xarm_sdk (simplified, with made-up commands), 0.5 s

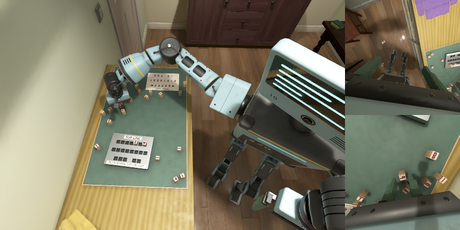R 228 -753 65, 1 0 -100, 82 -57 1, 31. L 432 10 446, 0 0 -100, 0 -100 0, 110. Base. Camera 596 -184 949, -46 -29 -84, -54 84 0
right.set_servo_cartesian([227.5, -752.7, 65.3, 179.6, -0.5, 55.0])
right.set_gripper_position(242)
left.set_servo_cartesian([432.0, 9.8, 445.8, 180.0, 0.0, 0.1])
left.set_gripper_position(850)
base.move(0.0, 0.0, 0.0)

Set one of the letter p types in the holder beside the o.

right.set_servo_cartesian([228.7, -753.3, 44.2, 179.6, -0.6, 55.7])
left.set_servo_cartesian([432.1, 9.6, 445.8, 180.0, 0.0, 0.1])
base.move(-0.1, 0.0, 0.0)
